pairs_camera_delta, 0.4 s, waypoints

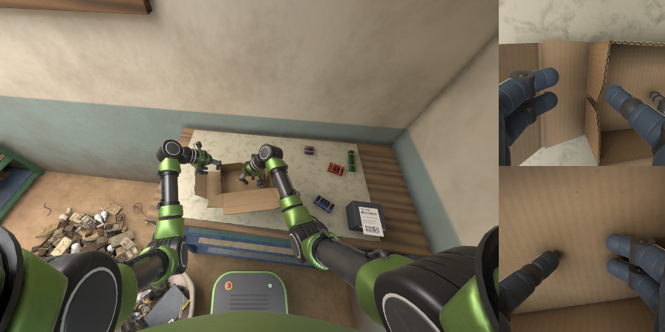R 15 80 947, 0 55 83, 100 -3 2, 40, tips 0 -28 145, 12 28 146, -12 29 146. L -175 14 886, 20 34 92, 97 -19 -14, 39, tips 0 29 146, 12 -28 146, -12 -28 147. Base. Head 0 56. Camera 1719, 0 -56 -83

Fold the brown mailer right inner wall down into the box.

R: position x=+0 y=+6 z=+7 rotation rx=-0.2 ry=-0.2 rz=+0.0 grip=-1 thumb thumb_x=+0 thumb_y=-1 thumb_z=+0 index index_x=+0 index_y=-1 index_z=+1 middle middle_x=+0 middle_y=-2 middle_z=+1 | L: position x=-113 y=+33 z=-6 rotation rx=-7.7 ry=+24.1 rz=-15.1 grip=-1 thumb thumb_x=+0 thumb_y=+0 thumb_z=+0 index index_x=+0 index_y=+1 index_z=+0 middle middle_x=+0 middle_y=+1 middle_z=+0 | base forward=+0 left=+0 turn_left=+0.0 | head pan=+0.1 tilt=+0.0
